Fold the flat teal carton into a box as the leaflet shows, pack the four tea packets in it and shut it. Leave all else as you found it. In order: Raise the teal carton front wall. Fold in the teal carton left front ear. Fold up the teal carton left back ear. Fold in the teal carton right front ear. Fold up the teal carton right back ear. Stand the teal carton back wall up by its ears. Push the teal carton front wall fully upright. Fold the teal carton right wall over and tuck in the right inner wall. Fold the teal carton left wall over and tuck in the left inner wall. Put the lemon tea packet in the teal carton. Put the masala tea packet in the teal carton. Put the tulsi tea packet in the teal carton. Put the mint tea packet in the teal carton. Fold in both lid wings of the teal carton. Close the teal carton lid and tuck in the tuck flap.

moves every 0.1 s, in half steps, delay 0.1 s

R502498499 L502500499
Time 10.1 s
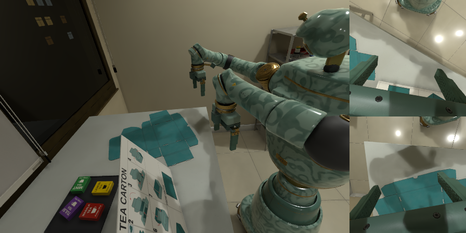C533 R522605472500600501524501403110e575580510 L532607368499600501524501403110e561556301

R502492499e502492499 L502492499e509474504
R502478499e502480501 L502478499e521436508
R502462501e502466499 L502462501e529412514
R502458501e502460499 L502458501e527418515
R499466498e500464500 L502464499e520438511
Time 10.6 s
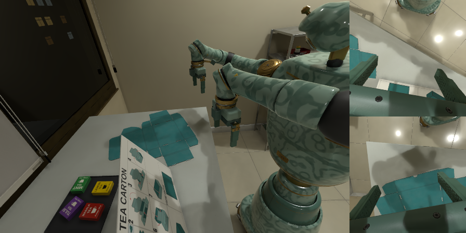C533 R523600472500600501524501403110e576576510 L533602368499600501524501403110e565545303

R497482497e499480498 L499482498e514460506
L498496499
hold
hold
hold
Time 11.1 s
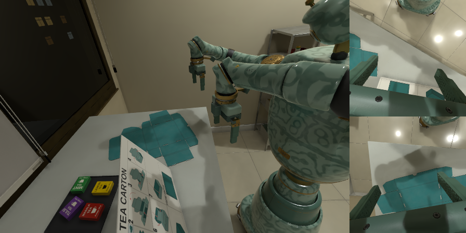C533 R522597471500600501524501403110e575572510 L532599368499600501524501403110e568536305

hold
B500498500
B500494500
B500489500
B500484501
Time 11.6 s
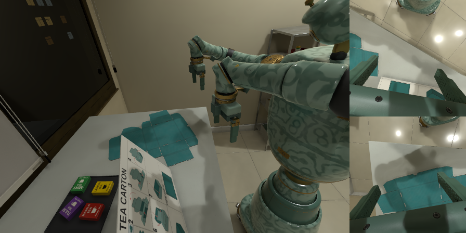C533 R522596473500600501524501403110e575572511 L532599369499600501524501403110e567536306

B500479501
B500474501
B500469501
B500464501
B500461501
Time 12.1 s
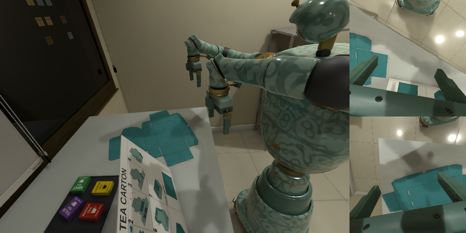C533 R518596485500600501524501403110e572572522 L529599382499600501524501403110e565536317

B500457501
B500454501
B500452501
B500450501
B500449502
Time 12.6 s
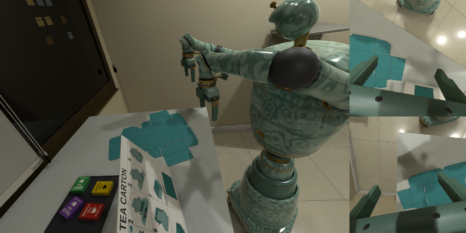C533 R512597508500600501525501403110e566572544 L523599405499600501525501403110e559536339

B500448502
B500447502
B499447501
B499448501
B500450501
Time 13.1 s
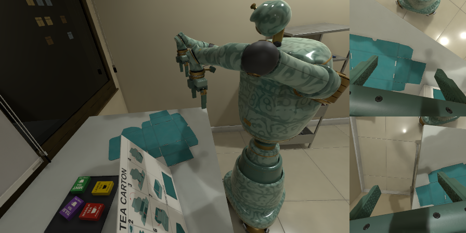C533 R505597534500600501525501403110e558572570 L516599431499600501525501403110e553536365

B500451502
B500454502
B500457501
B500460501
B500463501
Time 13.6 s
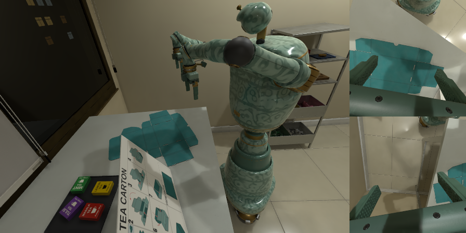C533 R498597557500600501526501403110e551572594 L510599454499600500526501403110e547536389

B500467501
B500472501
B500477501
B500482500
B500488500
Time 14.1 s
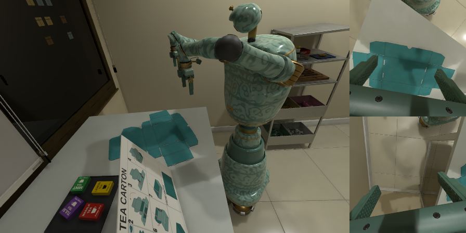C533 R494597571500600500526501403110e546572609 L506599468499600500526501403110e543536404

B500493500
hold
hold
hold
hold
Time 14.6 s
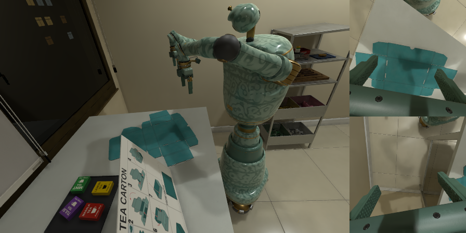C533 R493597573500600501526501403110e546572613 L506599470499600501526501403110e542536408

hold
R485518454500474500500e464512483 L499516475500524500500
R466538406500450500500e426524459 L500534448500548500500
R457546379500438500500e411524445 L497546432500560500500
R457546379500436500500e416516439 L495544433500562500500
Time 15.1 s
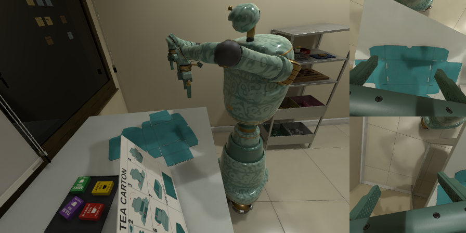C533 R489602561500600501547501412110e538574609 L505603464499600501504501400110e542540402

R460544385498436501500e420514434 L499542438499562498500
R461544386498436501500 L499542440499560498500
R458544385498438501500 L498542436500560500500
R458548383498438501500e434540409 L498542436500560500500
R458546383499438502500 L498542436499560498500
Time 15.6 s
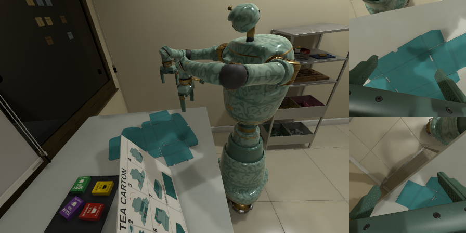C533 R477614531501600501587500452110e517580590 L504615447500600501451501413110e543555387

R458546385499436502500 L499542438499560498500
R458546385498436501500 L499542438500560500500
R460548385498436501500 L498542436500560500500
R460548383496438501500e481542378 L498542436500560500500
R462544392497442503500e492536379 L500540442500556500500
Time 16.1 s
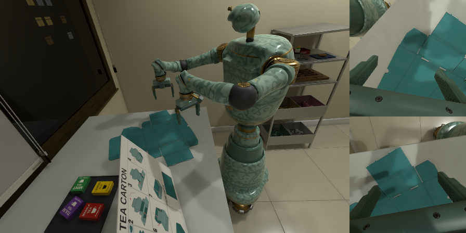C533 R465626501501600501600499507110e504592561 L503626430500600500413501451110e549570375

R476528432499462502500 L500524465500536500500
L500508487
R498502501 L501500502498502501500
hold
hold
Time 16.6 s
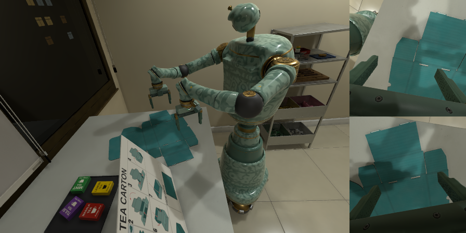C533 R461631490500600500596500529110e503596544 L502630424500600500404500471110e552576371

L501498498
hold
hold
R502498501 L502496501
R502498501
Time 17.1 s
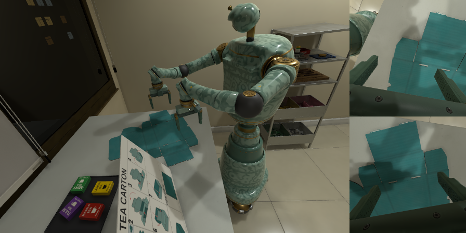C533 R461631490500600500596500529110e503596544 L502630424500600500404500471110e552576371

hold
hold
hold
R472514504498500507460 L464514475498500507460
R442528508494500514460 L427526450496500514460
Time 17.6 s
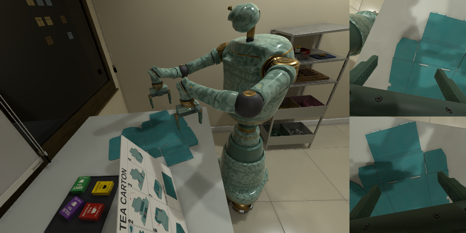C533 R461631490499600500596501529108e503596545 L502630424500600500404500471109e552576371

R428536510493500519460 L409534439494500516460
R426536511493500521460 L408532441495500518460
R428536510493500521460 L408532441495500518460
R430536510495500520476 L407532439493500521483
R431540507495500518500 L407534439493500521500
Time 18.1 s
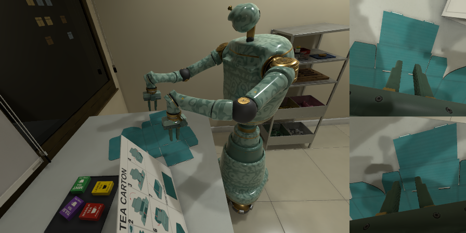C533 R442640493484599495594517529016e505602541 L478639408486599496405485471014e550583375

R437546504496502516500 L413538444495500518500
R452556499497502511500 L427558457495500512500
R468562497 L446574472498500507500
R484548496 L471560487499500504500
R495526497 L489530497
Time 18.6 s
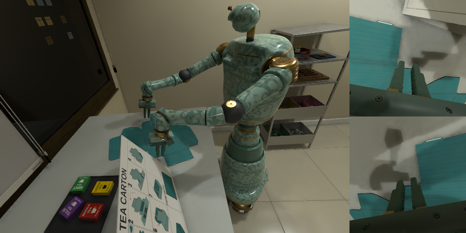C533 R430654493476597493593525528014e506602535 L460653397477597493407476472014e544591387

R502514499 L498514501
R502512501 L501512502
R501510502
L500506500
hold
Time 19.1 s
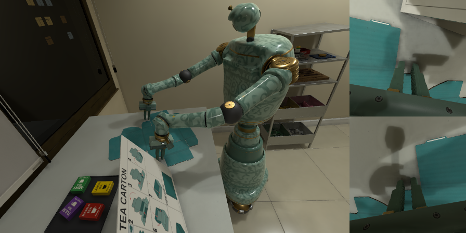C533 R430657493475596493592526528014e506602533 L459656397475597492408474472014e543594389

hold
R505506503 L507506502
R516506504 L516504506
R538506510 L536504508500502500500
R562506513499502498500 L555504511
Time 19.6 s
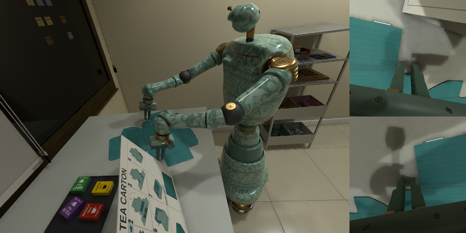C533 R431657493474596493592527528012e506604535 L460656398475596492408474472013e544594387

R575506516 L567506510499502498500
R577506513 L567506510499504496500
R575506514501504496500 L567506510
R570506513 L565506508
R557506510 L554506507501502498500
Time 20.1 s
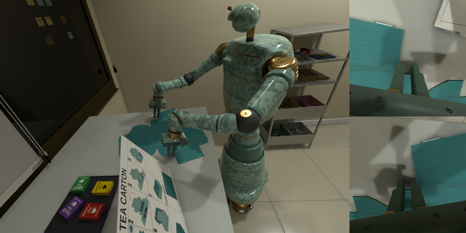C533 R448657496473596493593527526013e512615549 L475656400474596492407473474013e554595374

R540504509 L537504506
R518500505 L518502503
R504492501 L507492504
R502470499 L516462512500500494500e497470490
R510448497 L533432526502500493500e497456484
